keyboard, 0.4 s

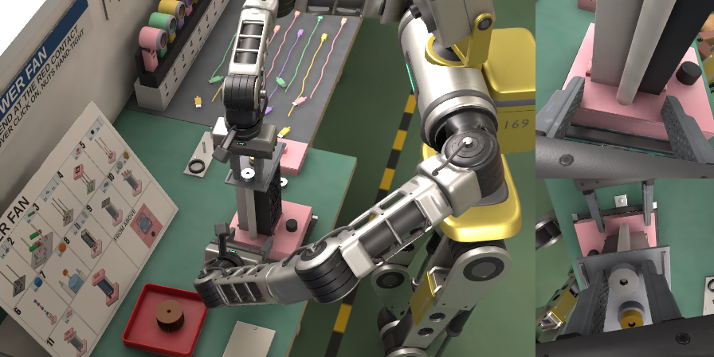R -84 1216 1110, 0 100 0, -97 0 23, 32. L -89 1399 1096, 29 41 87, 95 0 -32, 73. Base. Camera 1459, -3 74 67, 100 4 0

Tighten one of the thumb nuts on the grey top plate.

R> q48
